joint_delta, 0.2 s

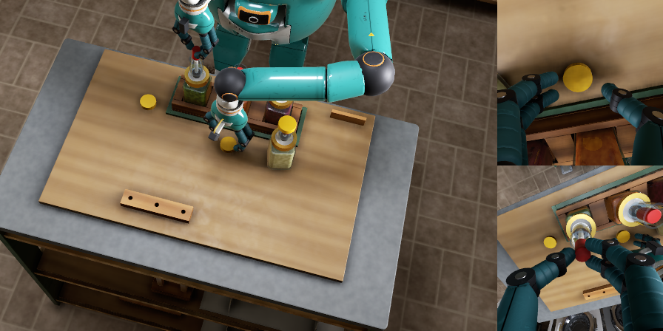R joints 139 63 -73 114 124 -97 11, 375 -88 252, 0 1 -100, 29 96 1, 10, tips 0 -14 146, 12 14 147, -12 14 147. L joints 122 45 -86 99 -79 81 -27, 476 22 60, 0 0 -100, -28 -96 0, 49, tips 0 34 146, 12 -33 147, -12 -33 147. Torso joints 395. Base. Camera 1229 186 1479, -44 -6 -90, -25 97 6

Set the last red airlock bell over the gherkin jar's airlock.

R488506503495509505490490t500504499i500497499m500496499 L490498495501490492501501t500500500i500500500m500500500 B500500500
